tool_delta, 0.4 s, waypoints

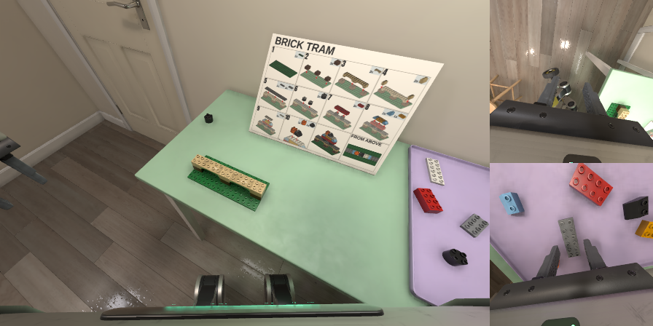R 692 401 22, 0 100 0, 55 0 83, 46. L -402 289 160, 0 100 1, 47 -1 88, 46. Base. Head -1 53. Camera 460, 0 80 61, 100 0 0

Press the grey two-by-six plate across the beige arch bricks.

R499499513 L500500500500500500500 B500500500
